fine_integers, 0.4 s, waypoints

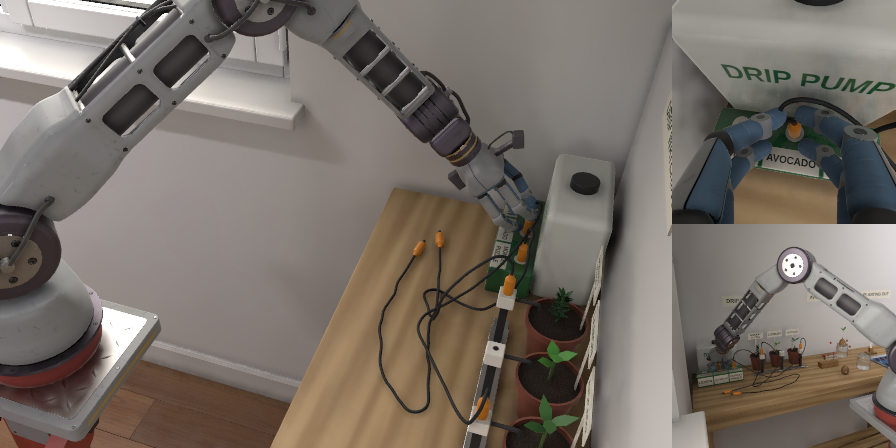R 764 -598 92, 13 -70 -71, -98 -17 -1, 7, tips 18 -5 144, 18 18 147, -18 22 146, -18 -21 147. Base. Camera -199 -598 809, 73 25 -63, 33 -95 0
76383,-59850,9189,19318,-16245,8042,726,1795,-501,14450,1842,1825,14665,-1842,2189,14608,-1842,-2088,14650,0,0,0

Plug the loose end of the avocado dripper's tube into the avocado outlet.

76812,-60020,8719,19298,-16222,8000,1277,1810,-986,14673,1842,1901,14712,-1842,2225,14656,-1842,-2099,14645,3,0,2
